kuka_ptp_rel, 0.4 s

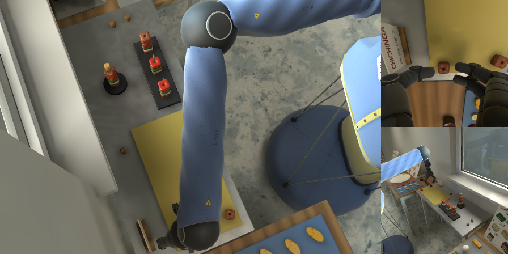R joints 105 -9 -112 81 -68 18 -9, 720 285 57, 0 -1 -100, -99 -17 0, 40, tips 0 -32 159, 15 31 160, -15 30 160. Torso joints 623. Base. Camera 717 325 1342, -4 -28 -96, -99 15 0

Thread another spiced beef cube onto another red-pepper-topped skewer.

PTP_REL {A1 -0.31, A2 -0.89, A3 -0.15, A4 -1.12, A5 -0.09, A6 0.23, A7 -0.18}
GRIP(40.2)
